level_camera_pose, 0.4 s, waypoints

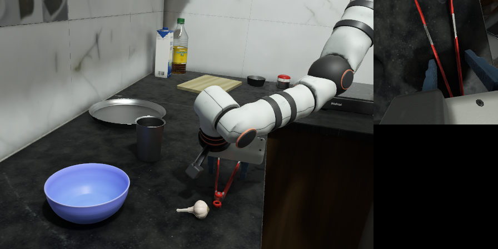R 94 373 697, 12 86 49, 97 0 -23, 61. Camera 1215, 3 36 93, 100 -8 0
R523593424512586549597500477061

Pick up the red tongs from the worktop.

R525595424512587549597500475000
